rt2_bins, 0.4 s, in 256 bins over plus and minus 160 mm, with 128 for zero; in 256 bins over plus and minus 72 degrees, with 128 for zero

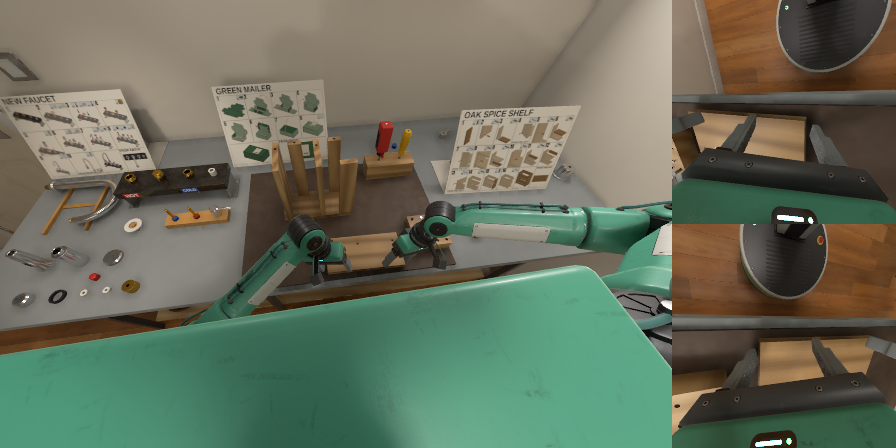R 366 -243 44, -8 33 -94, -22 91 34, 80. L 370 -47 47, -10 -32 -94, 26 91 -33, 80. Base. Head -9 58. Camera 122 -12 707, 52 -8 -85, -15 -99 0

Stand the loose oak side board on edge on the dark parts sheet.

0 166 125 128 128 128 128 70 166 130 128 128 128 128 70 128 128 128 128 128
